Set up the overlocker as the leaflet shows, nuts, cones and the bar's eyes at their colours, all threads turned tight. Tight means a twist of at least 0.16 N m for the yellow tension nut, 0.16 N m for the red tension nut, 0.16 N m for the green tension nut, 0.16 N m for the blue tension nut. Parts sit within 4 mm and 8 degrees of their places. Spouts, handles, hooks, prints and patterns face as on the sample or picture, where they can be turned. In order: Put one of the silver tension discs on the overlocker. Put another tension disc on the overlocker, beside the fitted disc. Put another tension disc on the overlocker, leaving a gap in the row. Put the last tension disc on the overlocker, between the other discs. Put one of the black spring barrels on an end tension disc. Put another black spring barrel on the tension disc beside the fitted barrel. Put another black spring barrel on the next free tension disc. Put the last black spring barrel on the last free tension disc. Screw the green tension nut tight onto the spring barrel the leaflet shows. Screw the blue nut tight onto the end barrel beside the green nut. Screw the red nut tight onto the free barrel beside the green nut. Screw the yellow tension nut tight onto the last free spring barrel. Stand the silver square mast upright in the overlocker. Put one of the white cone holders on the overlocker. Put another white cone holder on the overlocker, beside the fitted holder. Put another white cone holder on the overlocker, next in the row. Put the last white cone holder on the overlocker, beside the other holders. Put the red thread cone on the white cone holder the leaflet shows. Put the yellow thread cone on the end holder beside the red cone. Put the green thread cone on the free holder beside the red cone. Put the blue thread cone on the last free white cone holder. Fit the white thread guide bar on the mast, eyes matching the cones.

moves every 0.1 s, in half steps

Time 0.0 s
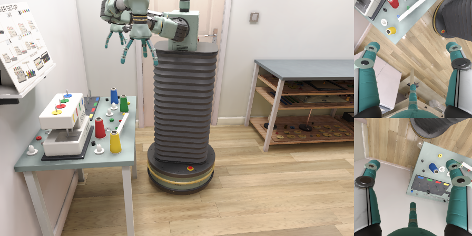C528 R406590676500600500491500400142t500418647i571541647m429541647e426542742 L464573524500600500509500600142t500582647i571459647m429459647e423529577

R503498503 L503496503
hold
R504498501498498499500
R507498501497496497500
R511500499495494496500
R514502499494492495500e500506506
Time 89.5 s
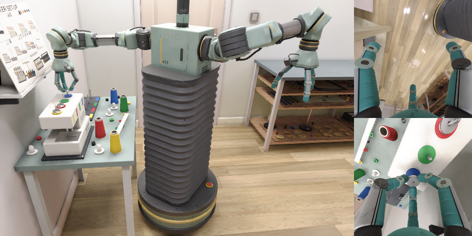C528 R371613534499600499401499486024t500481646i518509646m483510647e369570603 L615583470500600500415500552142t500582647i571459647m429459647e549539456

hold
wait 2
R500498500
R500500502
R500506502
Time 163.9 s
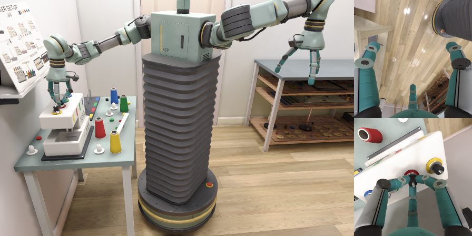C528 R375617504494599487426487434014t500485646i513507647m487507646e378583578 L615567470500600500415500552142t500582647i571459647m429459647e549524456

R500498502
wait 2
Rt500511495i492492495m508494496
Rt500508496i494494496m506496497
Rt500502499i498498499m502499499
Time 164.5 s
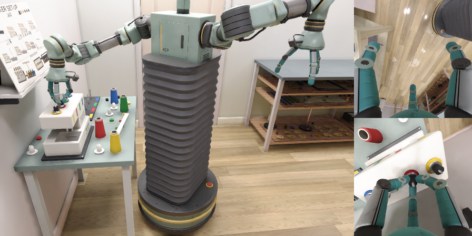C528 R375617504494599487426487434014t500484646i513507647m487507646e378583578 L615567470500600500415500552142t500582647i571459647m429459647e549524457

Rt500499500i501501500m499500500
Rt500498500i502501500m498501500
Rt500497500i503502500m497501500
Rt500495500i505502500m496502500
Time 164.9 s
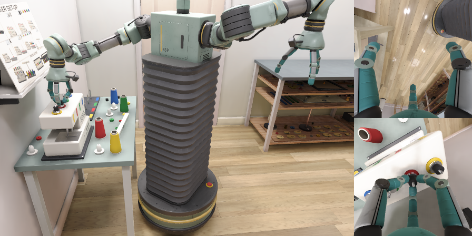C528 R375617504494599487426487434019t500482646i516509647m485508646e378583578 L615567470500600500415500552142t500582647i571459647m429459647e549524457

Rt500495500i505503500m496502500
Rt500497500i503502500m497502500
R502496502m498502500
hold
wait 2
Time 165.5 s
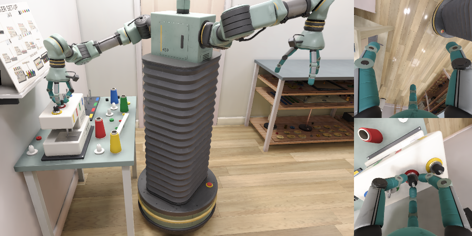C528 R375617504494599487426487434028t500478646i519511647m481511646e378583578 L615567470500600500415500552142t500582647i571459647m429459647e549524457

R500476502t500499500i501501500m499501500
R501456504
R500440512
R502438525
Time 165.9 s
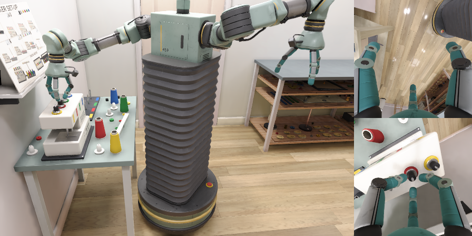C528 R375611505493599487426487434030t500477646i520512647m480512646e377579578 L615567470500600500415500552142t500582647i571459647m429459647e549524457

R504450555500500502500
R504462585e477476575
R505480618500500502500
R504492636498498502500
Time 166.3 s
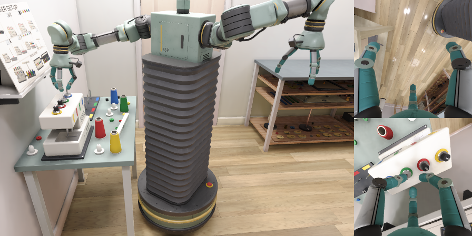C528 R375605518492599487427485434030t500477646i520512647m480512646e373573589 L615567469500600500415500552142t500582647i571459647m429459647e549524457

R506506638
R507516634
R505530628498500498500e512498637
R502544626
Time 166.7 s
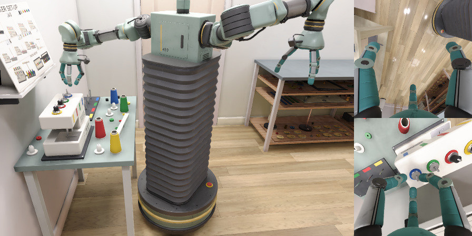C528 R376608540492599485427484434030t500477646i520512647m480512646e372571612 L615567470500600500415500552142t500582647i571459647m429459647e549524456

R500560621499500496500
R497570617498500498500
R497584603
R499596591500498500500
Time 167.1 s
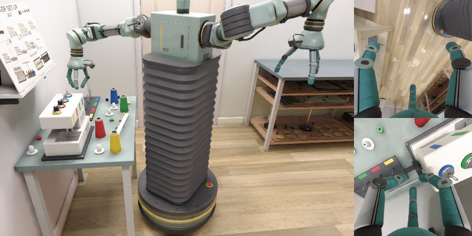C528 R376620558493599484427484434030t500477646i520512647m480512646e377565636 L615567470500600500415500552142t500582647i571459647m429459647e549524456

R503612573502498498500
R503620561504500499500
R504610545
R503586533504502501500
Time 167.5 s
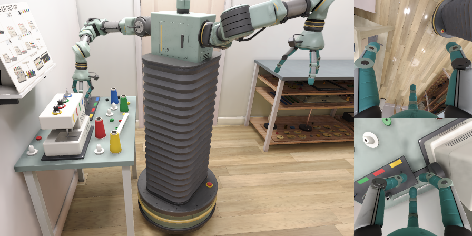C528 R376639568494599486427486433030t500477647i520512647m480512646e379558643 L615567470500600500415500552142t500582647i571459647m429459647e549524456

R503552521
hold
R503506507
hold
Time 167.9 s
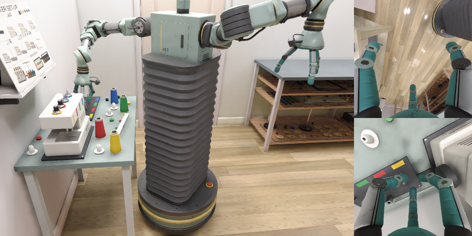C528 R376644570493599487427487434030t500477647i520512647m480512646e379561643 L615567470500600500415500552142t500582647i571459647m429459647e549524456

hold
hold
B500500499
B498497490
B493493473
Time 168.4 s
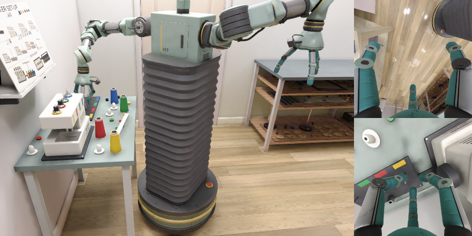C528 R376644572493599488425487435030t500477646i520512647m480512646e380561644 L613567468500600500416499554142t500582647i571459647m429459647e548524456

B488489454
B485486441
B484484435
B484484437
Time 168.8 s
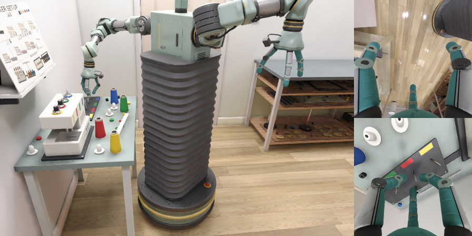C528 R374644604491599489416487448030t500477647i520512647m480512646e389560671 L591567462500600500426500567142t500582647i571459647m429459647e527524460

B486487445
B490491460
B495495479
hold
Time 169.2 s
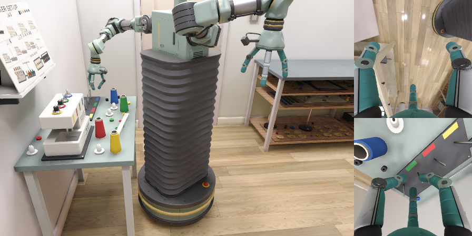C528 R376644622490599489411486456030t500477647i520512647m480512646e400561691 L578567460500600500433500574142t500582647i571459647m429459647e511524465

hold
hold
hold
hold
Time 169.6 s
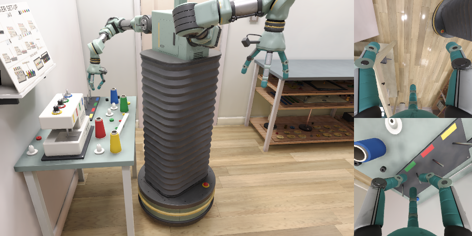C528 R376644620490599490411487456030t500477647i520512647m480512646e400561691 L578567459500600500432500574142t500582647i571459647m429459647e511524465

hold
hold
hold
hold
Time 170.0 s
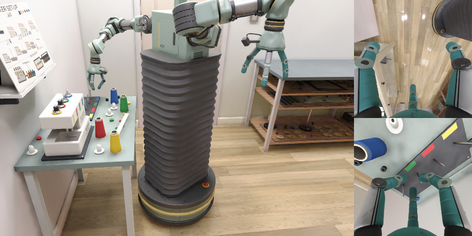C528 R376644621490599490411487456030t500477647i520512647m480512646e399561691 L578567460500600500432500574142t500582647i571459647m429459647e511524465

R503502508502488500500
R502508518504472501500
R504516532506450501500
R503520540508434501500
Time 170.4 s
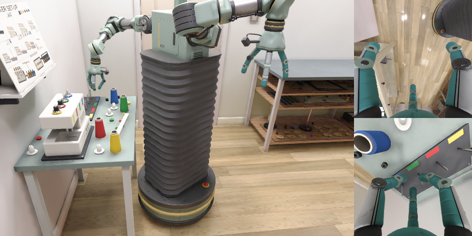C528 R376646624492599490420487441030t500477647i520512647m480512646e400559691 L578567459500600500432500574142t500582647i571459647m429459647e511524465

R504526546508420501500
R504528548508414501500
R505528552508410501500
R505528552508410499500
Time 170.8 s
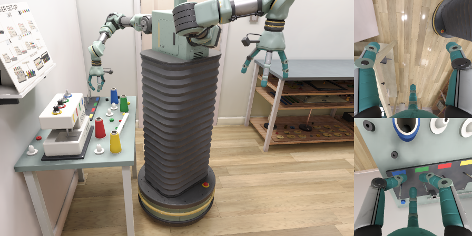C528 R377651631496600492456491411030t500477647i520512647m480512646e400554692 L578567459500600500432500574142t500582647i571459647m429459647e511524465

R505528552506410499500
R507530550506410497500
R508530547504412497500
R512528543504416497500
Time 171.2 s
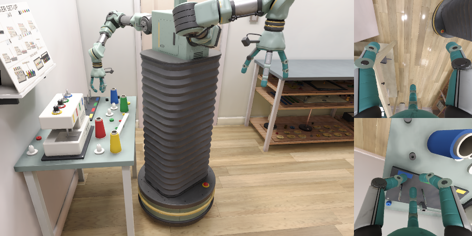C528 R378656639501600494505494400030t500477647i520512647m480512646e400552692 L578567459500600500432500574142t500582647i571459647m429459647e511524465

R521530536504420499500
R530532526504426501500
R540534515505430505500
R547534504507438505500
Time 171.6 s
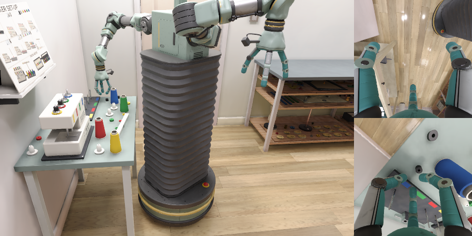C528 R382662644502600497545496411030t500477647i520512647m480512646e400553692 L578567460500600500432500574142t500582647i571459647m429459647e511524465

R538532499507452505500
R528530496504468503500
R516522498
hold
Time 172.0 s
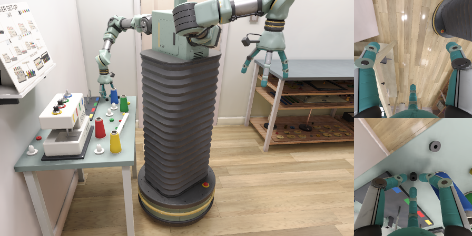C528 R387667643500600499561500421030t500477647i520512647m480512646e401559693 L578567459500600500432500574142t500582647i571459647m429459647e511524465

hold
hold
hold
R502508502502500500500
R504520501
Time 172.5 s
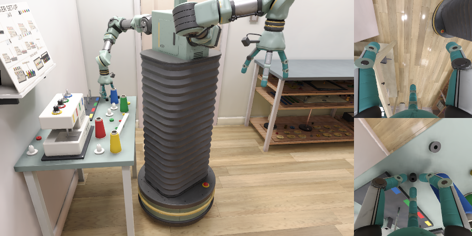C528 R387668643500600500561500421030t500477647i520512647m480512646e402560693 L578567459500600500432500574142t500582647i571459647m429459647e511524465

R504530499
R502530500
R502522500
hold
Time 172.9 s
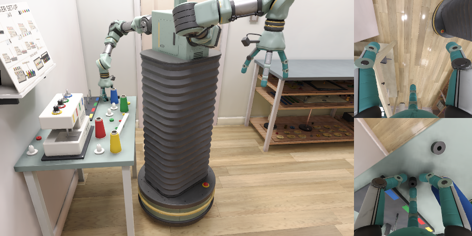C528 R387673643500600500561500421030t500477647i520512647m480512646e403566693 L578567460500600500432500574142t500582647i571459647m429459647e511524465

hold
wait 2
Rt500505500i495497500m504498500
hold
Rt500505500m504498500
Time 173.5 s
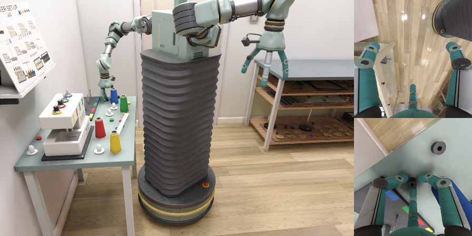C528 R387673643500600500561500421024t500480647i517510647m482511646e403567693 L578567459500600500432500574142t500582647i571459647m429459647e511524465

Rt500505500i495497500m504497500
Rt500505500i495497500m504497500
Rt500505500i495497500m504497500
Rt500499500i495497500m499500500
